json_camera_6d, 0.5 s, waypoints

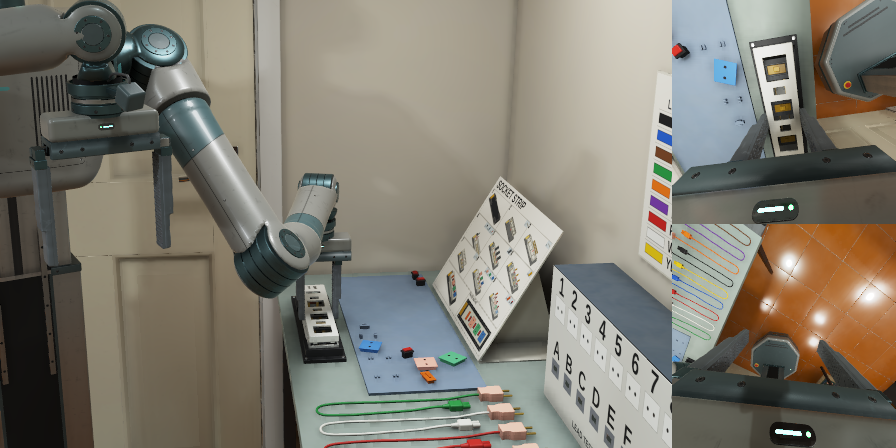R -277 26 1158, -1 95 30, -87 14 -47, 128. L -36 182 1955, -1 96 30, -99 3 -11, 57. Base. Camera 803, 1 -96 -30
{"right": {"position": [-0.277, 0.026, 1.158], "rotation": [0.494, 0.262, -0.829, -0.869, 0.141, -0.474], "gripper": 0.128}, "left": {"position": [-0.036, 0.182, 1.955], "rotation": [0.114, 0.295, -0.949, -0.993, 0.027, -0.111], "gripper": 0.057}, "base": [0.000, 0.000, 0.000]}

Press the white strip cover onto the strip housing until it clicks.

{"right": {"position": [-0.278, 0.026, 1.158], "rotation": [0.494, 0.261, -0.829, -0.869, 0.142, -0.473], "gripper": 0.128}, "left": {"position": [-0.036, 0.192, 1.958], "rotation": [0.122, 0.295, -0.948, -0.992, 0.031, -0.118], "gripper": 0.050}, "base": [0.000, 0.000, 0.001]}
